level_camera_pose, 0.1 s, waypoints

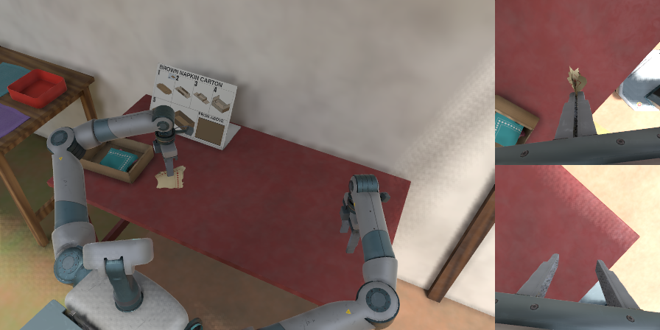R 355 1178 843, -1 100 -1, 8 -1 -100, 71. L -269 1162 1129, -3 100 2, 35 3 -94, 2. Base. Camera 2158, 1 70 71, 100 -2 0
R589795461499600499508499400071 L433791532497600502535503406002 B500500500

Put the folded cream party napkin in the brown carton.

L421789543494600503548505412005
